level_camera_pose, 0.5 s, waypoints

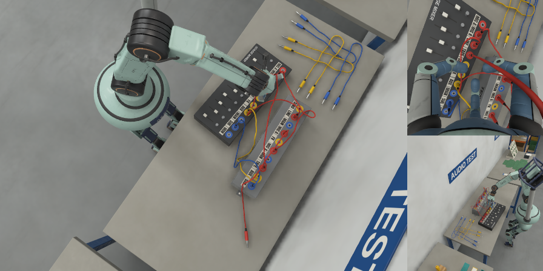R 241 1092 435, 35 88 32, 73 -4 -68, 31, tips 0 -23 132, 21 12 132, -20 12 132. Base. Camera 2143, 0 98 21, 100 0 0
R560773359535588532573496432031t500500500i500500500m500500500 B500500500

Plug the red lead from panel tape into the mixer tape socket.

R560773359542588522553496415031t500499500i500499500
